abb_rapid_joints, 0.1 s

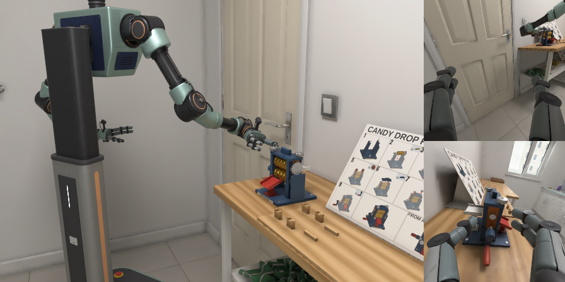R joints 2 29 66 -43 -113 -169, 244 -648 999, -63 -77 -12, -77 59 22, 60, tips 0 -39 145, 12 38 147, -12 38 147. L joints -12 24 63 -54 79 132, 373 225 931, 44 -90 -2, -88 -43 -19, 126, tips 0 75 145, 12 -74 147, -12 -74 147. Torso joints 886. Base. Camera -981 -1171 1339, 82 52 -23, 53 -85 -2
T_ROB_R: MoveAbsJ [1.9,28.9,66.1,-42.6,-112.9,-168.9], vmax, fine, tool0;
T_ROB_R: g_MoveTo 59.8;
T_ROB_R: Set_thumb [0.0,-39.3,145.4];
T_ROB_R: Set_index [11.5,37.5,146.7];
T_ROB_R: Set_middle [-11.5,37.7,146.7];
T_ROB_L: MoveAbsJ [-12.0,23.9,63.3,-53.7,78.8,132.3], vmax, fine, tool0;
T_ROB_L: g_MoveTo 126.1;
T_ROB_L: Set_thumb [0.0,75.1,145.4];
T_ROB_L: Set_index [11.5,-74.1,146.5];
T_ROB_L: Set_middle [-11.5,-74.1,146.5];
Set_torso [885.6];
Set_base [0.0,0.0,0.0];

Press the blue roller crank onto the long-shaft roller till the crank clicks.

Stop;
